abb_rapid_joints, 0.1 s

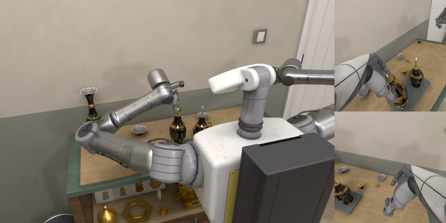R joints 68 108 -62 135 94 -37 61, 531 -324 1035, 1 50 -87, 100 0 1, 25, tips 15 22 122, 17 80 124, 7 47 80, -11 43 71. L joints 63 49 -35 137 68 -90 74, 532 58 1025, -10 -27 -96, -94 34 0, 19, tips 16 -25 122, 18 -73 124, 7 -48 69, -11 -45 62. Torso joints 605. Base. Camera -466 381 1593, 85 -23 -48, -27 -96 -3
T_ROB_R: MoveAbsJ [68.0,108.3,-61.6,135.1,94.0,-36.8,61.4], vmax, fine, tool0;
T_ROB_R: g_MoveTo 24.8;
T_ROB_R: Set_thumb [15.0,22.3,122.1];
T_ROB_R: Set_index [17.1,79.5,123.8];
T_ROB_R: Set_middle [6.7,47.0,80.0];
T_ROB_R: Set_ring [-10.6,43.0,71.1];
T_ROB_L: MoveAbsJ [62.8,49.4,-35.5,136.6,67.5,-90.1,74.4], vmax, fine, tool0;
T_ROB_L: g_MoveTo 19.3;
T_ROB_L: Set_thumb [15.5,-25.3,122.0];
T_ROB_L: Set_index [17.6,-73.4,123.5];
T_ROB_L: Set_middle [6.9,-48.2,69.3];
T_ROB_L: Set_ring [-10.6,-45.2,61.6];
Set_torso [605.3];
Set_base [0.0,0.0,0.0];

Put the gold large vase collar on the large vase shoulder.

T_ROB_R: g_MoveTo 25.1;
T_ROB_R: Set_thumb [14.9,21.7,122.1];
T_ROB_R: Set_middle [6.7,47.0,79.4];
T_ROB_R: Set_ring [-10.6,43.0,71.2];
T_ROB_L: MoveAbsJ [60.5,49.1,-36.9,137.5,64.6,-89.1,74.2], vmax, fine, tool0;
T_ROB_L: g_MoveTo 4.3;
T_ROB_L: Set_thumb [15.4,-29.4,121.5];
T_ROB_L: Set_index [18.2,-69.0,122.3];
T_ROB_L: Set_middle [6.9,-47.7,70.0];
T_ROB_L: Set_ring [-10.6,-45.3,61.5];
